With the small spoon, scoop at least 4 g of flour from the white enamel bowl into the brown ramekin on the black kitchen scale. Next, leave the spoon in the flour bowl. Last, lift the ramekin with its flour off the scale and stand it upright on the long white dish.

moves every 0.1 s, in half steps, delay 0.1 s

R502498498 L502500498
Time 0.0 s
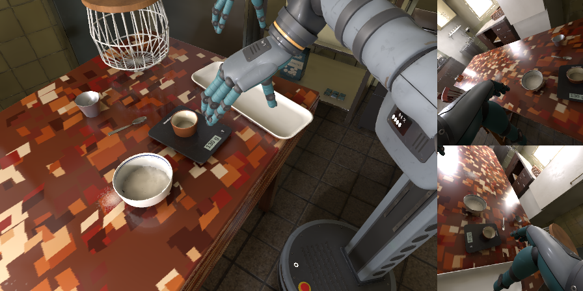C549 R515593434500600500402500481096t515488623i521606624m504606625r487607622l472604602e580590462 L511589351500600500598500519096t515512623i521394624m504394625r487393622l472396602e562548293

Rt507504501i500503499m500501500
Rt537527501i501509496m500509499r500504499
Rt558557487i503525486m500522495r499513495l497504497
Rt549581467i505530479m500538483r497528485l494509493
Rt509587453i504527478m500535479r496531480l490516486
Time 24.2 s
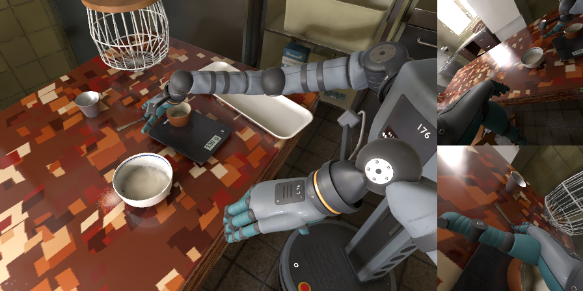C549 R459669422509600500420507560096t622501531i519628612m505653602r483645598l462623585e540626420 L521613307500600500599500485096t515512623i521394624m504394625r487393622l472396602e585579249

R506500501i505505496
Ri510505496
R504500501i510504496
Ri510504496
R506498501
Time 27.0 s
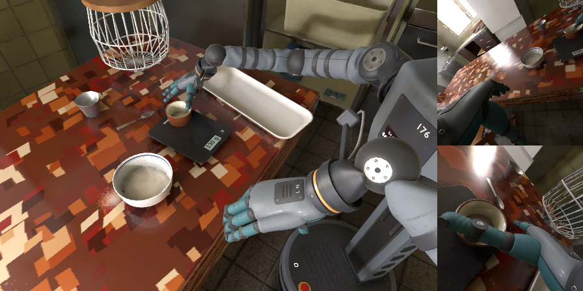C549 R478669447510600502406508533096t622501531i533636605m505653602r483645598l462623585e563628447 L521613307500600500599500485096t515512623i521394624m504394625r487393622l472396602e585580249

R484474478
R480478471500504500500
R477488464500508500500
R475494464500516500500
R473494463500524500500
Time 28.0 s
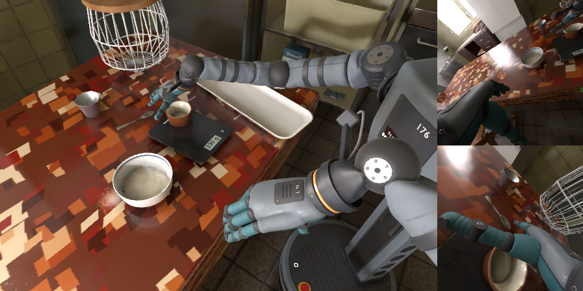C549 R464665430511599500418509556096t622501531i533636605m505653602r483645598l462623585e545627429 L521613307500600500599500485096t515512623i521394624m504394625r487393622l472396602e585579249

R477508466
R488506481
hold
hold
R504498501500500500500
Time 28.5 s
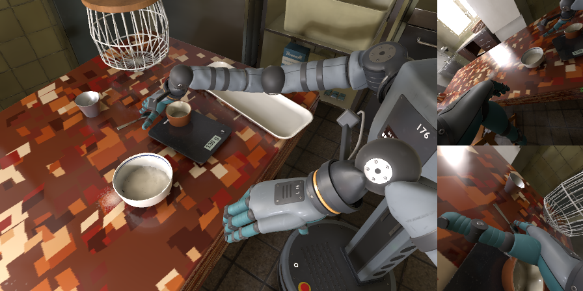C549 R459666423510599499419509559096t622501531i533636605m505653602r483645598l462623585e540626421 L521613307500600500599500485096t515512623i521394624m504394625r487393622l472396602e585579249

hold
Ri497500500
Ri493491508
R502498498i492491508
Ri494492506
hold
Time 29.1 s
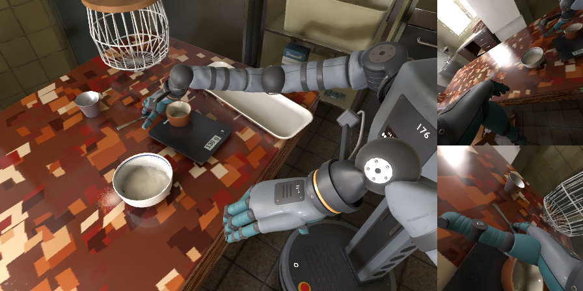C549 R459666423510599499419509559096t622501531i526630611m505653602r483645598l462623585e540626421 L521613307500600500599500485096t515512623i521394624m504394625r487393622l472396602e585579249

hold
hold
Ri500500501
hold
hold
R502502500
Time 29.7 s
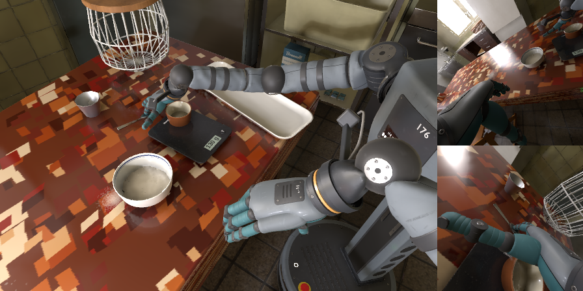C549 R459666423510599499419509559096t622501531i524627613m505653602r483645598l462623585e540626421 L521613307500600500599500485096t515512623i521394624m504394625r487393622l472396602e585579249

R502508502
R500510502
R500508500
hold
Ri500501499
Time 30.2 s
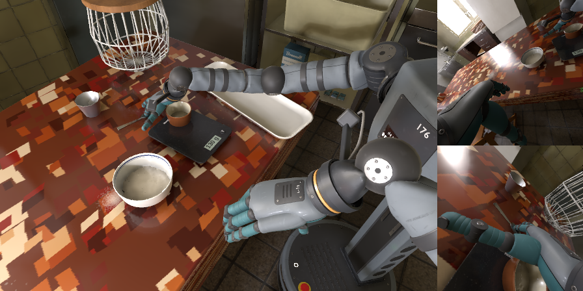C549 R458668423510599499419509559096t622501531i523626614m505653602r483645598l462623585e540626421 L521613307500600500599500485096t515512623i521394624m504394625r487393622l472396602e585579249

Ri501502498
hold
R504500501i502501499
R509500506500498500500i501500501
R513498513500496500500i500495504
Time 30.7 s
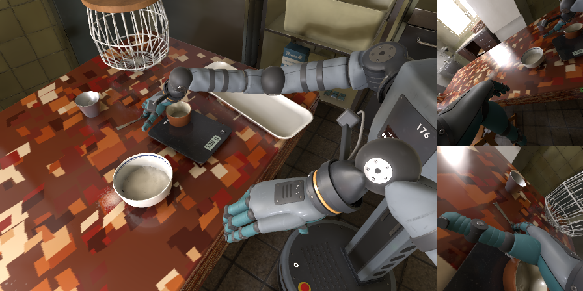C549 R458669424510599499419508558096t622501531i525628612m505653602r483645598l462623585e540626421 L521613307500600500599500485096t515512623i521394624m504394625r487393622l472396602e585579249

R517498516500496500500i499495504
R517498516500496500500i497494504
R515500514500496500500
R515502514500496498500i496498501
R517502516500496498500i498501499
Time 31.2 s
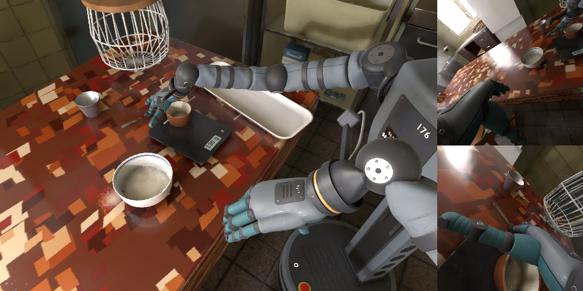C549 R462668427509600500417508555096t622501531i523624615m505653602r483645598l462623585e544628426 L521613307500600500599500485096t515512623i521394624m504394625r487393622l472396602e585579249

R517500516498496500500i499503497
R515500514498496500500i501505496
R515500516500496498500i503505497
R515498514500496500500i504501500e509498516
R513498513500496500500i502498502e509496516
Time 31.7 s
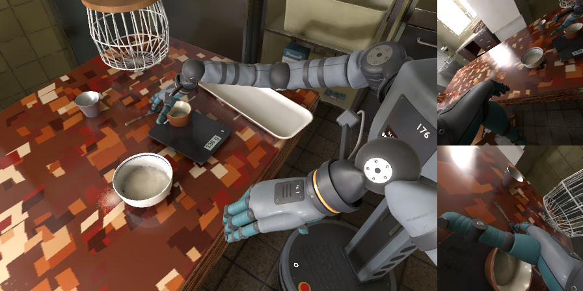C549 R465669432510599500415509551096t622501531i524630610m505653602r483645598l462623585e547629431 L521613307500600500599500485096t515512623i521394624m504394625r487393622l472396602e585580249

R509498506i500497502
Ri498497502
Ri497497502
Ri497495503
hold
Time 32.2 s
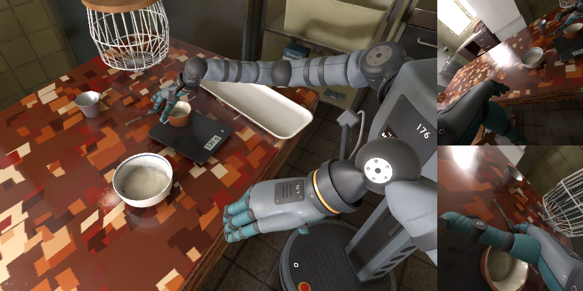C549 R466668433510600501414508550096t622501531i523627613m505653602r483645598l462623585e549629433 L521613307500600500599500485096t515512623i521394624m504394625r487393622l472396602e585580249

Ri499495503
Ri501497502
Ri503499501
Ri504499501
R504500501i504499501
R511500507498498500500i504500500
R515500514498494500500i502501499
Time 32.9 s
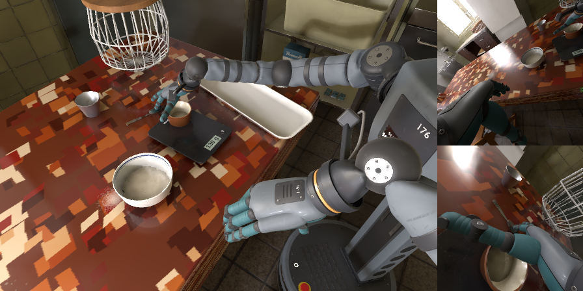C549 R467668434510600501414508550096t622501531i525626614m505653602r483645598l462623585e549629433 L521613307500600500599500485096t515512623i521394624m504394625r487393622l472396602e585580249

R518500518500494498500i499502499
R521500517500496498500i495501499
R521500517500496500500i492500500
R519500517500494500500i492497501
R519498517500494500500i494495503
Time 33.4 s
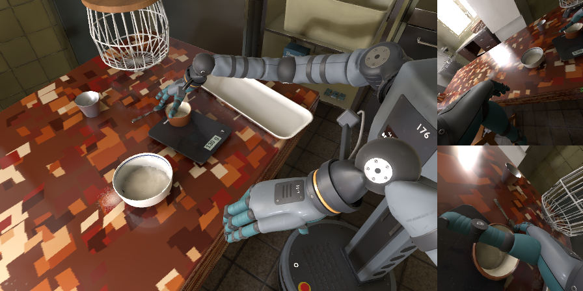C549 R471669438510600501411508546096t622501531i521629612m505653602r483645598l462623585e554629439 L521613307500600500599500485096t515512623i521394624m504394625r487393622l472396602e585580249

R518498518500494500500i499494504
R519500517498494500500i505495504
R519500517500494498500i509496503
R519500517500494498500i509498501
R519502517500494498500i509499500
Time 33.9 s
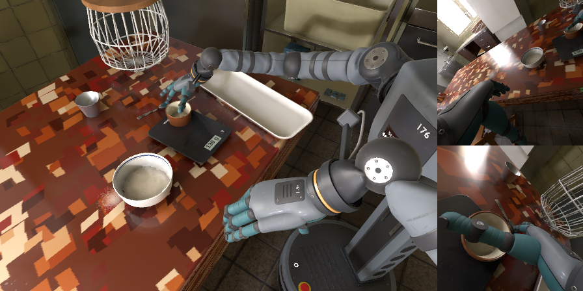C549 R476668443509600502409508540096t622501531i525625615m505653602r483645598l462623585e559629444 L521613307500600500599500485096t515512623i521394624m504394625r487393622l472396602e585580249

R519502517500494498500i504501499
R519500517500494498500i497501500
R518500518500494498500i490499501
R516500518500494498500i490497502
R516500518502494498500i490496503
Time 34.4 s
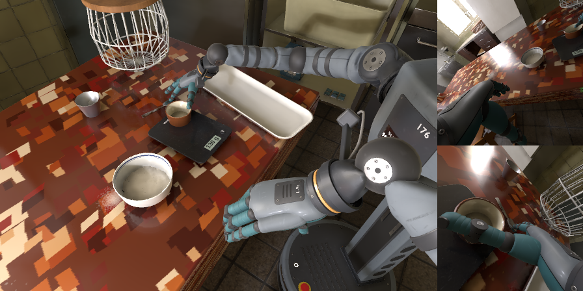C549 R480668448510599503406508534096t622501531i525627613m505653602r483645598l462623585e564627449 L521613307500600500599500485096t515512623i521394624m504394625r487393622l472396602e585580249

R516498518502494498500i492496502
R516498520502496498500i495496502
R514500520502496498500i502500500
R514502520502494498500i510505497
R514502520503494497500i510505497
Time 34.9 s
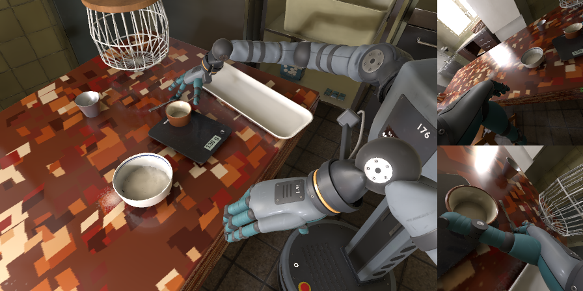C549 R483668454510599506405508529096t622501531i519623615m505653602r483645598l462623585e568625452 L521613307500600500599500485096t515512623i521394624m504394625r487393622l472396602e585580249

R514500520505494497500i510505497
R514500521504494499500i507505496
R512500521502494498500i502505496
R510500521502494498500i494503497
R510498521502494498500i490501499
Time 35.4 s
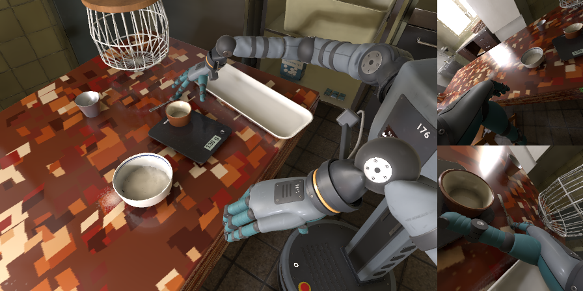C549 R486668460511599510403508523096t622501531i531631609m505653602r483645598l462623585e571622455 L521613307500600500599500485096t515512623i521394624m504394625r487393622l472396602e585580249

R510496521502496498500i490500500
R510498521504496499500i490501498
R510498521504494501500i498500500
R509498523502494500500i504498502
R508494520502496500500
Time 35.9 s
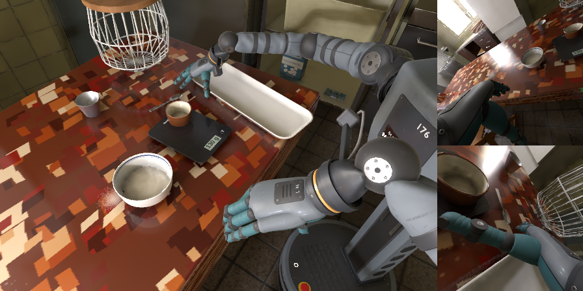C549 R488668466511599513402508518096t622501531i518629611m505653602r483645598l462623585e573620457 L521613307500600500599500485096t515512623i521394624m504394625r487393622l472396602e585580249

R506480512502498500500i504498502
R503464503
R498456498
R493454494500504502500
R483458492497510503500
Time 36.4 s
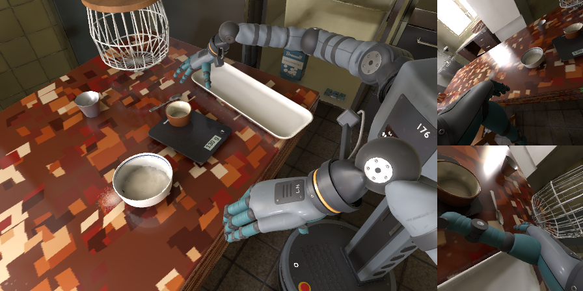C549 R488661468511598514402508517096t622501531i523627613m505653602r483645598l462623585e573617458 L521613307500600500599500485096t515512623i521394624m504394625r487393622l472396602e585580249

R472460488497516503500
R460464485495522505500
R453468481494526507500
R447474480494528509500
R443478479493530511500
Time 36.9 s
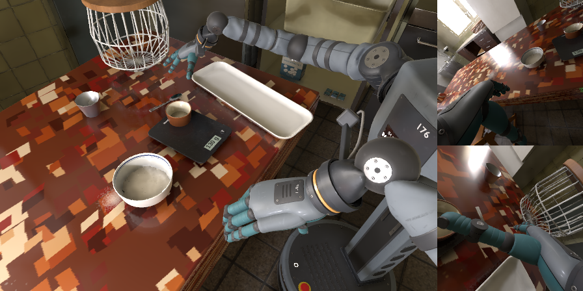C549 R477651465508599507407505536096t622501531i524627613m505653602r483645598l462623585e563619452 L521613307500600500599500485096t515512623i521394624m504394625r487393622l472396602e585580249

R443484479493530511500
R446490478496528509500
R455492482496524507500
R468494487497518505500
R485498493
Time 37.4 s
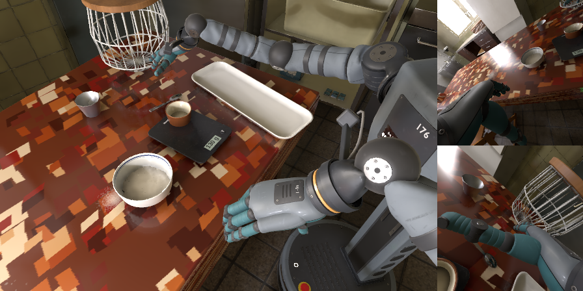C549 R462648459501600500419501559096t622501531i524627613m505653602r483645598l462623585e547617439 L521613307500600500599500485096t515512623i521394624m504394625r487393622l472396602e585580249

R499500496502502502500
R504498499
hold
hold
hold
R521504497501486496500
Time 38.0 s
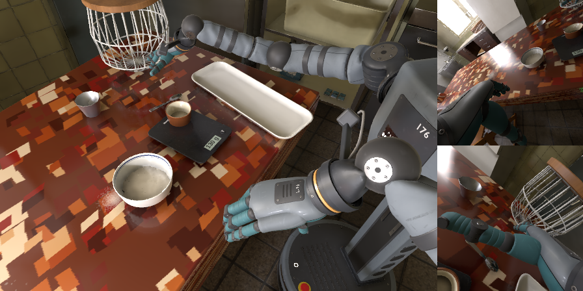C549 R460648459500600501420500560096t622501531i524627613m505653602r483645598l462623585e545616437 L521613307500600500599500485096t515512623i521394624m504394625r487393622l472396602e585580249

R539510492504470493500
R547514490506464491500
R550516489507464489500
R552526489507466489500
R552534489504468491500
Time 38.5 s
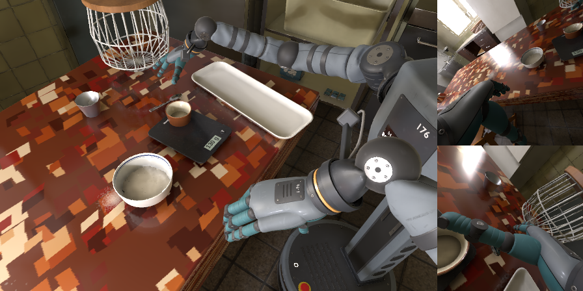C549 R471652457507600507407504536096t622501531i524627613m505653602r483645598l462623585e554620444 L521613307500600500599500485096t515512623i521394624m504394625r487393622l472396602e585580249

R549544490502476492500e546506531
R545550492501484494500
R534548493
R520538494500498500500
R509528496
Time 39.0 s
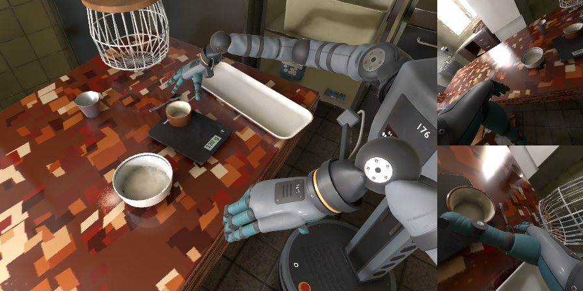C549 R482665455511599510402509520096t622501531i524627613m505653602r483645598l462623585e566623452 L521613307500600500599500485096t515512623i521394624m504394625r487393622l472396602e585580249

R504520499
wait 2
R504500499i500501499
Ri501503498
Ri501503497
R507500506i501500499
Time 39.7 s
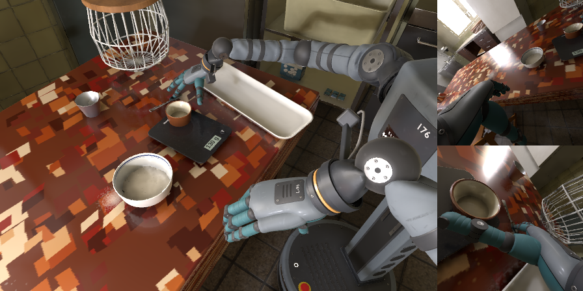C549 R483668455510599510402508520096t622501531i524628612m505653602r483645598l462623585e568624453 L521613307500600500599500485096t515512623i521394624m504394625r487393622l472396602e585580249

R512498511i500498501
R514498511i499495504
R514498511
R515498514i498495504
R515500514i498495504
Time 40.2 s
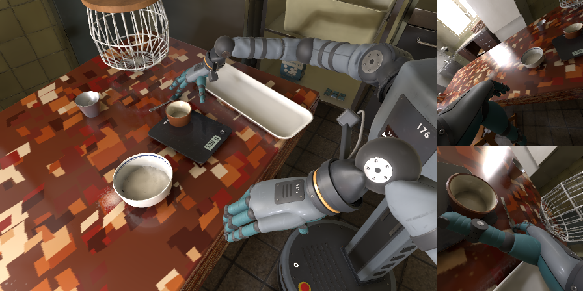C549 R485668458510599510402508520096t622501531i524627613m505653602r483645598l462623585e570622455 L521613307500600500599500485096t515512623i521394624m504394625r487393622l472396602e585580249

R515500514
R516500512
R515502514i500498501
R515502514i501500500
R515500514i502502498
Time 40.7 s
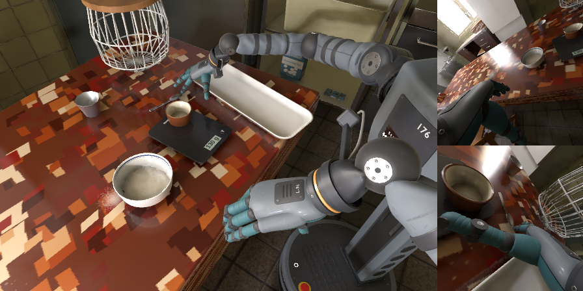C549 R488668462510599510402508520096t622501531i522624615m505653602r483645598l462623585e574620457 L521613307500600500599500485096t515512623i521394624m504394625r487393622l472396602e585580249

R514496511i501503498
R514496511
R514494511
R511480507
R504462501
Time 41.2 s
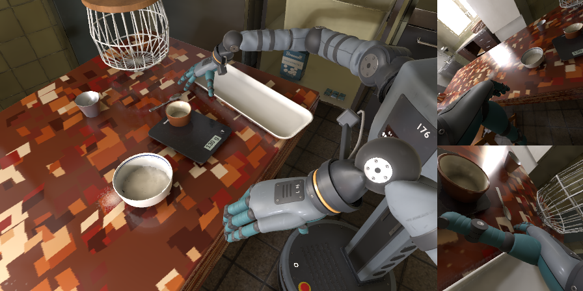C549 R491668466511599510402509520096t622501531i524627613m505653602r483645598l462623585e577616459 L521613307500600500599500485096t515512623i521394624m504394625r487393622l472396602e585580249

R498452498500504500500
R493452496500508502500
R479456493499514504500
R468460489497520503500
R456464486497528505500
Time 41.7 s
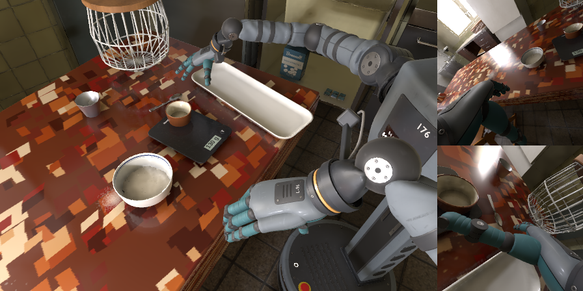C549 R489657465510599509404507526096t622501531i524626613m505653602r483645598l462623585e574615459 L521613307500600500599500485096t515512623i521394624m504394625r487393622l472396602e585580249

R448468484496534507500
R442474483496534509500
R442480483498534510500
R444486483498534510500
R448488484498534510500
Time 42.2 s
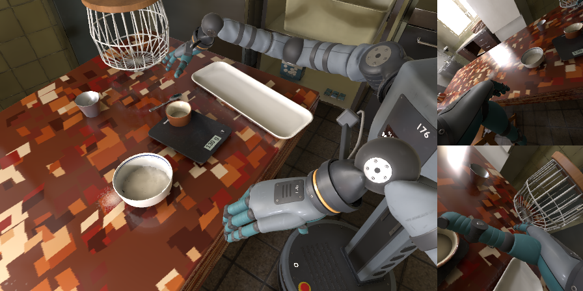C549 R474650461505600503416503553096t622501531i524626613m505653602r483645598l462623585e557620447 L521613307500600500599500485096t515512623i521394624m504394625r487393622l472396602e585580249

R456492486498528508500
R468496489499520506500
R483498494499512504500
hold
hold
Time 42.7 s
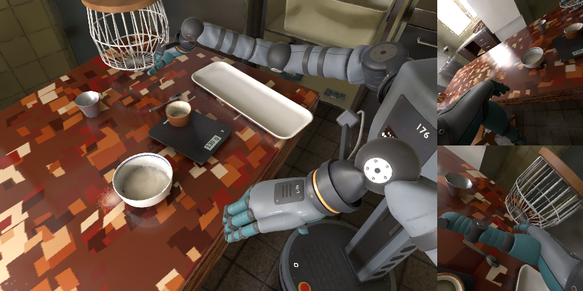C549 R462648458500600500430500571096t622501531i524626613m505653602r483645598l462623585e545617436 L521613307500600500599500485096t515512623i521394624m504394625r487393622l472396602e585580249

hold
hold
Rt497495516i498497502m499493507r500499502
Rt481485547i495491506m499456523r500480515l501493507
Rt456482568i493484509m500410509r504428519l507460519
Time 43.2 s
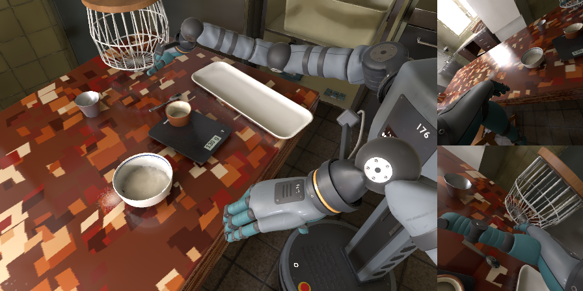C549 R462648458500600500430500572096t621499535i523626614m504651604r483645598l462623585e545617436 L521613307500600500599500485096t515512623i521394624m504394625r487393622l472396602e585580249

Rt428488567i494483508m502405470r507402484l515425501
Rt414502545m502440450r506425454l515428470
Rr503469451l505459460
Rr501495476l505490472
Rt489503501m500499496l503500492
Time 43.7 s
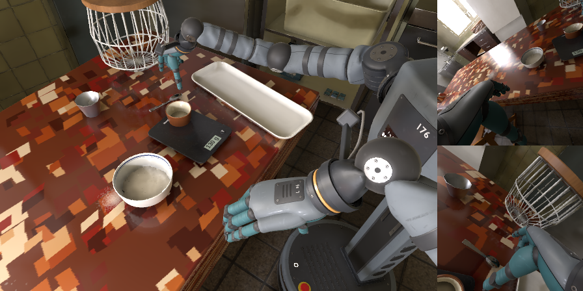C549 R462648458500600500430500571075t526485622i516606623m506544578r490541574l476539571e546617436 L521613307500600500599500485096t515512623i521394624m504394625r487393622l472396602e585580249

Rl502501495
Rl501500498
Rl501500498
hold
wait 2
R499498494500498500500t500501501i499493502
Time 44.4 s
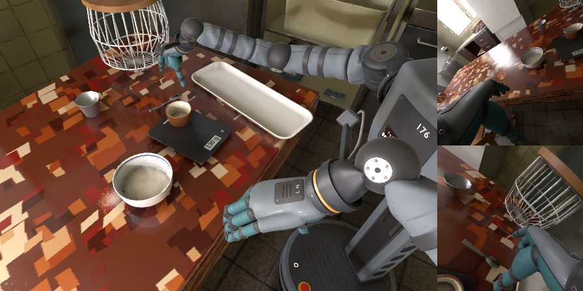C549 R462648458500600500430500572072t515488623i516606623m506543574r490540566l479539560e546617436 L521613307500600500599500485096t515512623i521394624m504394625r487393622l472396602e585580249

R496500491t500507501i499487502
R492500488t500512501i500483498
R493500486500498500500t500514501i500488495
R493500486i500490488
R492498488500498500500i501489485
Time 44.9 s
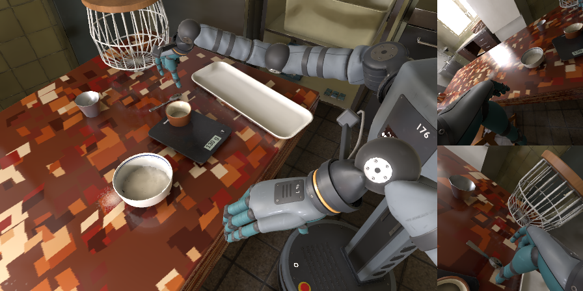C549 R460649456500600500429500570048t515502627i515586621m506543574r490540566l479539560e544616434 L521613307500600500599500485096t515512623i521394624m504394625r487393622l472396602e585580249

R492498488t500501497i501489488
R492500488500498500500t500505493i501490494
R492500488t500511485i501491499
R492500488502498500500t501511484i501495500
R492500488t501509488i501495500
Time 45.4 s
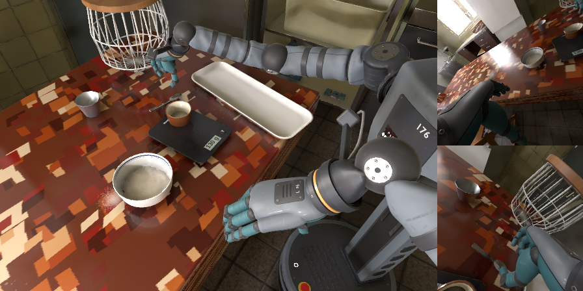C549 R457649453500600500428500569028t516513614i517569608m506543574r490540566l479539560e541615431 L521613307500600500599500485096t515512623i521394624m504394625r487393622l472396602e585580249

R492498488500498500500t501509495i501495500
R493498486t501510499i500496500
R494500488500498500500t501507500i500499500
R494500490t500503499i501494498m500501499r500500498l500500499
R496498491t500498500i500499500m500501500r500500499
